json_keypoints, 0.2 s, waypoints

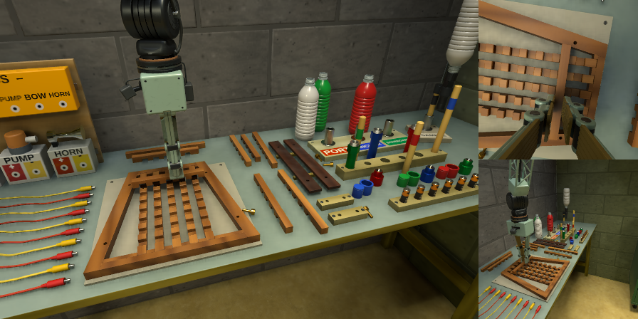R 774 -361 63, 0 0 -100, 100 0 0, 15. Base. Camera 152 -356 429, 84 -23 -50, -27 -96 -2
{"arm": {"points": [773.5, -361.1, 182.6, 756.4, -361.2, 62.5, 791.1, -361.2, 62.6]}, "base": [0.0, 0.0, 0.000]}

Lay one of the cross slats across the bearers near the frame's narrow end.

{"arm": {"points": [773.7, -360.2, 172.5, 763.8, -360.1, 52.5, 784.0, -360.3, 52.6]}}
